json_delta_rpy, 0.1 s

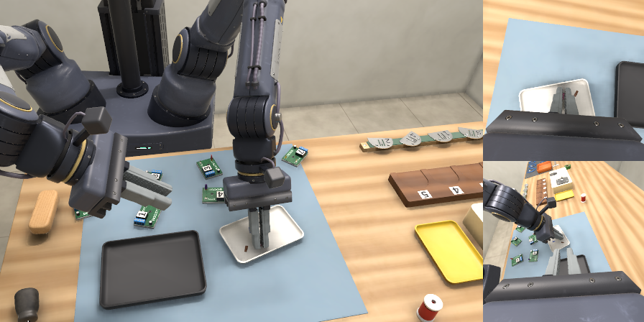R 588 182 184, -14 77 -63, 99 8 -12, 13. L 537 338 19, 44 10 -89, 22 -97 0, 5. Camera 1014 278 636, -75 3 -67, 1 100 4

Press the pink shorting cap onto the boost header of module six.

{"left": {"position": {"x": -0.1, "y": 0.1, "z": 3.0}, "grip": 0.00}}
